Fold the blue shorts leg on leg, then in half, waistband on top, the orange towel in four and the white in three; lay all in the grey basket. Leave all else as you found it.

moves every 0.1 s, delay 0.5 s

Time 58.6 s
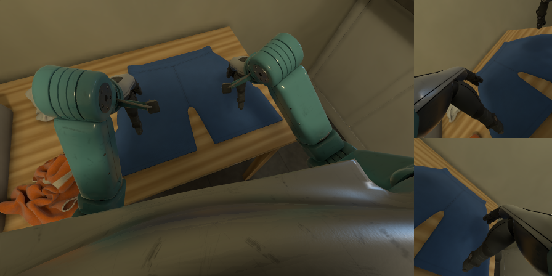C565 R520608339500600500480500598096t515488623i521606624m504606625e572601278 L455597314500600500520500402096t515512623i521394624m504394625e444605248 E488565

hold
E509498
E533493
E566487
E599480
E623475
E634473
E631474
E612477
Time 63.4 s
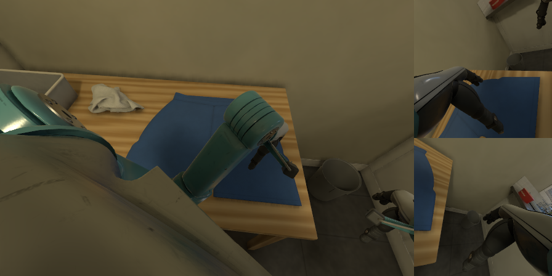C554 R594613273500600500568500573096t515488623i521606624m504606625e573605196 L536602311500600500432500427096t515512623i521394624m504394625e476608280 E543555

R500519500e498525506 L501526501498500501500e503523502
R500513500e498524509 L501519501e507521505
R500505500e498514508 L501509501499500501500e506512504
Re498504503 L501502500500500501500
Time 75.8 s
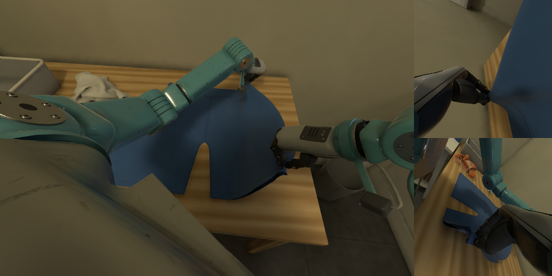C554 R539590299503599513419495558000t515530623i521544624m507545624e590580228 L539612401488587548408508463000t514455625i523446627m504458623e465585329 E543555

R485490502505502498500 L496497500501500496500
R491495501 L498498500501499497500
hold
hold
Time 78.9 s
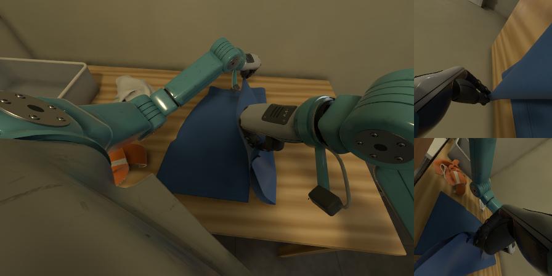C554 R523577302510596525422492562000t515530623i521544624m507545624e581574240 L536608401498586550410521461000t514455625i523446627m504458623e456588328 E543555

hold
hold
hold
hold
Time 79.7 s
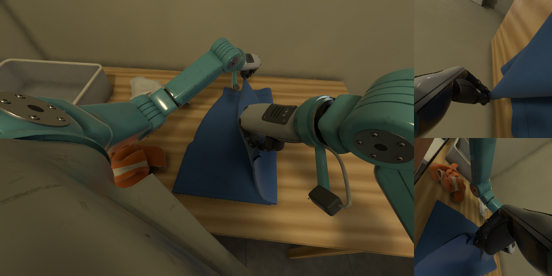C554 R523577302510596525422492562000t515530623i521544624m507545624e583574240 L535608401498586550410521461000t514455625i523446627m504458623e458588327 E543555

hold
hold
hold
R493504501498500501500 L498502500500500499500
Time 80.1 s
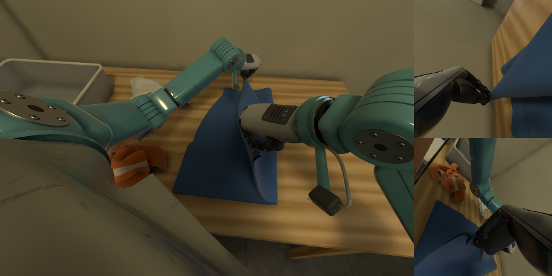C554 R523577302510596525422492562000t515530623i521544624m507545624e583574240 L535608401498586550410521461000t514455625i523446627m504458623e458588327 E543555

R486510501496499501500 L496503501501501498500
R479514502495499501500e490502506 L494505502501501497500
R476517502495499502500e495495507 L493506502501501497500
R473519502496499502500e499490508 L492507502501501497500
R473521502496499502500e499487509 L492507501502501497500
R472522502495499502500e497487510 L492508502
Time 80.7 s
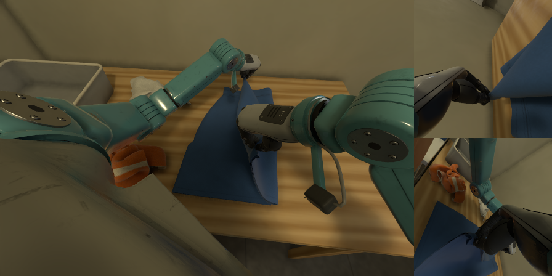C554 R520579302509597523421493561000t515530623i521544624m507545624e581574241 L535609401499586551410522461000t514455625i523446627m504458623e457588327 E543555

R473522501495499502500e496487511 L493508502501501498500
R476522501496499502500e496486510 L494508502501501497500i497515495
R479522502496499502500e496486509 L494508502501501497500
R482521501496500502500e494489508 L494508501501501498500
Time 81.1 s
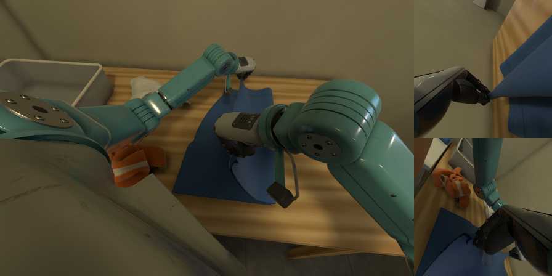C554 R511586303507598517421495561000t515530623i521544624m507545624e580572244 L532611402503585552411526463000t514455625i523445627m504458623e453589326 E543555

R484522501497500502500e493494507 L495508501501501498500
R485523501498500501500e491502504 L496509501
R485524501498499501500 L496509502500501499500
R485525500 L496509502500501499500
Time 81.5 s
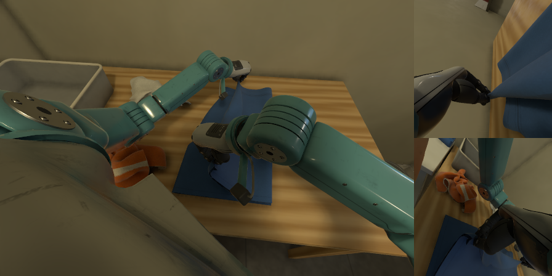C554 R500595303504599511420497560000t515530623i521544624m507545624e578566248 L529614402507584553411530464000t514455625i524446627m504458623e450591325 E543555

R486526500498500501500 L495510501501501498500
R487524500498500501500 L496509501501502498500
R488523501e486517498 L496509501
R490521501498499500500e485520495 L497508501500501499500
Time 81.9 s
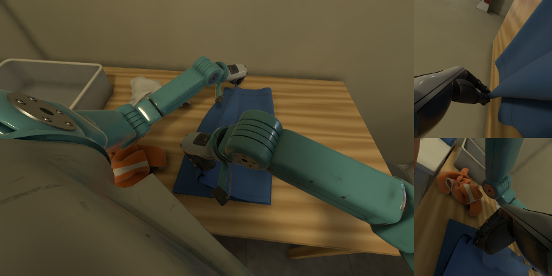C554 R492606304502600506420498560000t515530623i521544624m507545624e573565252 L527618403510583554412533466000t514455625i524446627m504458623e447592324 E543555

R491519500 L498507501501501498500
R493515500498500501500 L498505501501501498500
R496512500498500501500 L498505500500501499500
R498506500 L499503500500501499500
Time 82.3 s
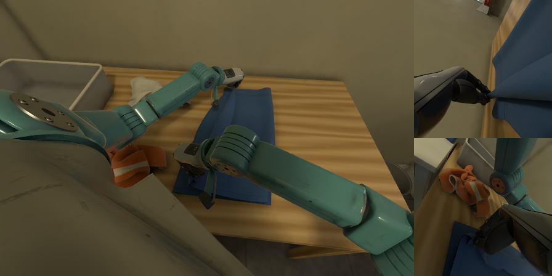C554 R487616304501600504420499560000t515530623i521544624m507545624e569570251 L526622404513583555412535468000t514455625i524446627m504458623e445592323 E543555

hold
hold
hold
hold
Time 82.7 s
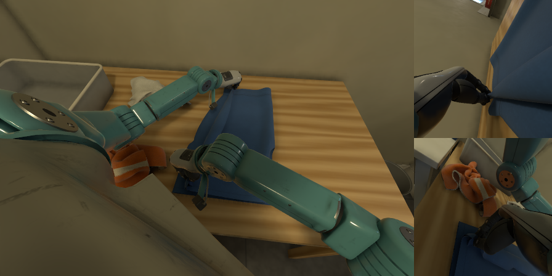C554 R484623304500600501420500559000t515530623i521544624m507545624e564576250 L525624404516582555412537470000t514455625i524446627m504458623e444592323 E543555

hold
L501500500
hold
L501500500
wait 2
R499501499t502525492i497485492 Li496514495
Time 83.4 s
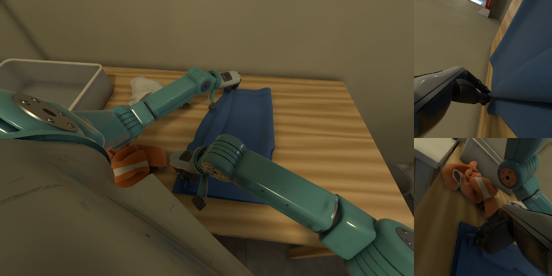C554 R484624304500600500419500559000t515530623i521544624m506545624e563576250 L525625404516582555412538470000t514455625i524446627m504458623e443592323 E543555

Rt502518495i499495497m498500498 L499500500t502494497i497506497m500493501
R498500498t500501500i500514502m498515502 L498499500t501512501i498491500m499480503
R498500498t500490501i501524502m498527503 Lt501523500i499482499m499474502
R497500498t500486501i500527501m499523501 L497499501t502524500i498485498m499476503
R497500498t500488501i499519500m500513499 L496499500t500519499i498485498m501487500
R496500498t500495500m500507499 L496498500t500509499i499493499m501491500
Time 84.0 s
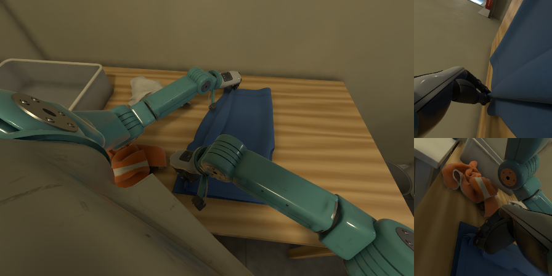C554 R483624304500600500419500559000t515530624i521545624m506545624e563576250 L525625404516582555412538470000t514455625i524446627m504458623e443592323 E543555

R496500499e495506498 L496498500t500503500
R496500500i500501500e493509496 L495498501
R495500500e493508497 L494498500
R492499500e492504500 L493497500
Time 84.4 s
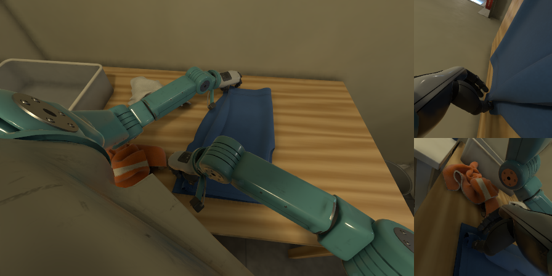C554 R482624303500600500419500559032t515522624i522569626m504569626e562577250 L524624404516582555412538470029t515475625i522431626m503433626e442591323 E543555

R489498501 L492497500
R485497502 L490496501
R483497502 L489495501
R485495502 L490494500
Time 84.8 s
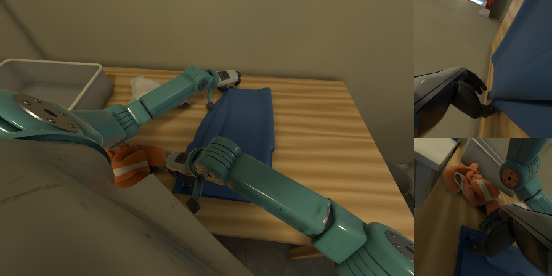C554 R481624303500600500419500559040t515519624i521574625m504574625e561579249 L522624404516582555412538470040t515481625i521426625m504426625e440591323 E543555

R490494501 L491493500
R496490501502501502500 L493490499498497502500
R501486501503502504500 L495487499496494504500
R504481500504502505500 L496483499496493504500
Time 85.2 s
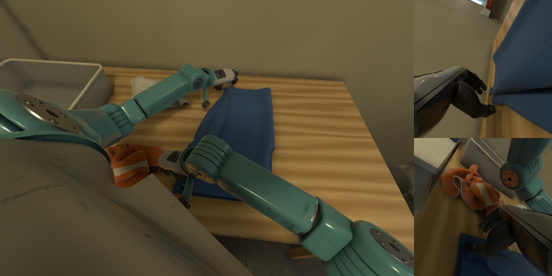C554 R475623303500600500419500559040t515519624i521574625m504574625e556579250 L518622404516582555412538470040t515481625i521426625m504426625e437590323 E543555

R506479500504501506500e516494500 L497481499496493504500
R506480501504501505500 L498483499496493504500
R506483501503501505500 L499486500496493504500
R503490500502501503500 L499492500497495503500
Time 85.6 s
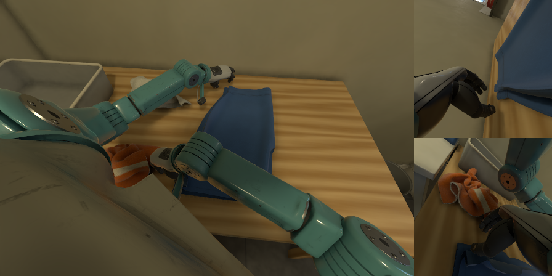C554 R472620304499600502420498560040t515519624i521574625m504574625e553579251 L515618404514583554412536467040t515481625i521426625m504426625e434589323 E543555

R501497500 L499497500
hold
hold
R510497499500502500500t500497500i500503500m500503500 Lt500502500i500499501m500498500
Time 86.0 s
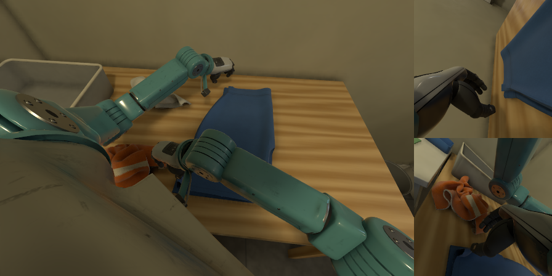C554 R474612304491599507422488561040t515519624i521574625m504574625e559577251 L513612403503587550414528457040t515481625i521426625m504426625e436588324 E543555

R520493497500504500500t500494500i500506500m500506500 Lt500506500i500494501m500494500
R528490495500505500500e529489496 Li500494500
R533488494500505500500e534484495 L501500500
R538487493500505500500e532493488 L503500500498497499500
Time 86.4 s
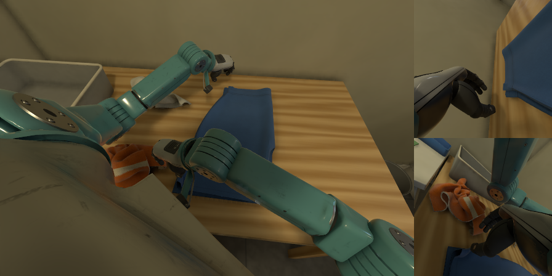C554 R474610304489599509422486561040t515519624i521574625m504574625e560577250 L513610403500588548415526453040t515481625i521426625m504426625e438588325 E543555

R541486493499505500500e530500482 L505499501496493499500
R544487491499505500500e532498480 L507499501495491499500
R546487491500505500500e534494478 L509500501494490499500
R547488491500505500500e534492475 L510501501494490499500
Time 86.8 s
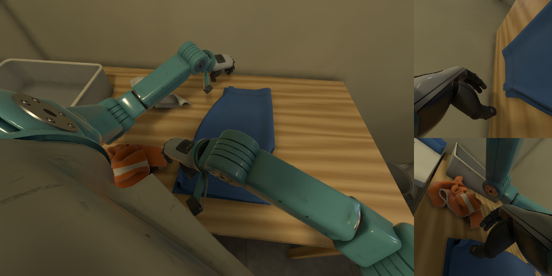C554 R483607303490599510426486566050t515514624i521580625m504579625e567576249 L513610403500588548415526453050t515486625i521420626m504420626e438588325 E543555

R547489490500505500500 L510500501495491499500
R545492490499505500500 L510501501495491499500
R544494490499506500500 L511501501494491499500
R543496488500507499500 L512500501495491499500
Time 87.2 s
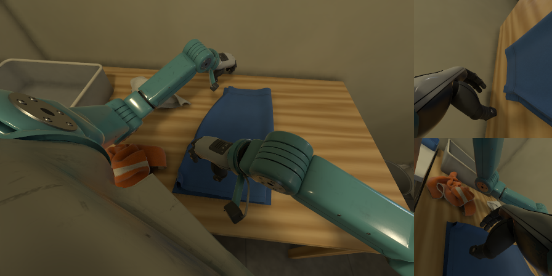C554 R501601299490599510431486571052t515513624i521580625m504580625e581574242 L515610404497590543421524444052t515486625i521419625m504420625e442589325 E543555

R543497486500507499500 L512500501495491499500
R544498483500508500500 L511501501495491499500
R546498481500508500500 L511501502495491499500
R547499477500508500500 L510501501494491499500
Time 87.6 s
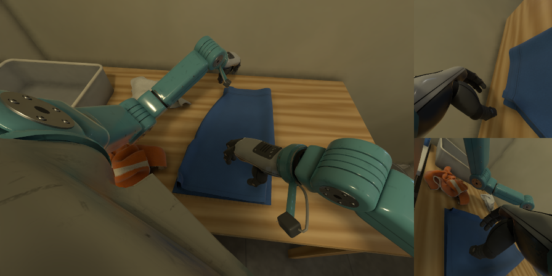C554 R520597295491599511437486576052t515513624i521580625m504580625e595571230 L519611404493594534430520432052t515486625i521419625m504420625e451589326 E543555

R548499474500508500500 L510501501494491499500
R549499472500509500500 L509502501496491499500
R549499471500509500500 L509503501497491498500
R548499470500508500500 L509504501497492497500
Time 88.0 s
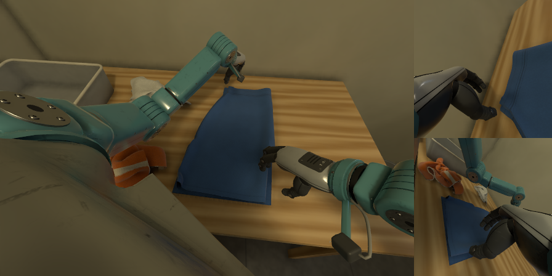C554 R539596289492599512446485583052t515513624i521580625m504580625e604569215 L524611404491596526440515422052t515486625i521419625m504420625e460588327 E543555

R548499470500508500500 L509505501496492497500
R547499469500508500500 L509507501496492497500
R546499469500508500500 L509508500496492497500
R543499469500508500500 L508508501497492497500
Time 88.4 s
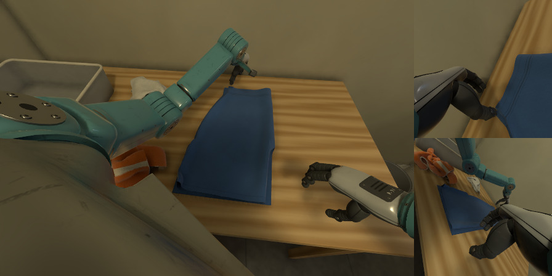C554 R560595278494599514456485589052t515513624i521580625m504580625e611565193 L528612404489598517451510413052t515486625i521419625m504420625e468585328 E543555

R541499470500509500500 L508509501497491498500
R538499472500509500500 L508509501497491498500
R535500474500508500500 L508508500497492497500
R532500476500508500500 L507507501497492497500
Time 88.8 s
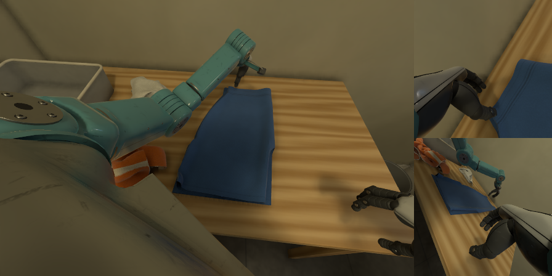C554 R580594265495599515467484593052t515513624i521580625m504580625e611557169 L532615404492599510462506408052t515486625i521419625m504420625e474583327 E543555

R528500478500508500500 L506508500496492497500
R523500481501508500500 L504506501496492497500
R518500485501508500500 L503505500497492498500
R510500491500505500500 L502502500
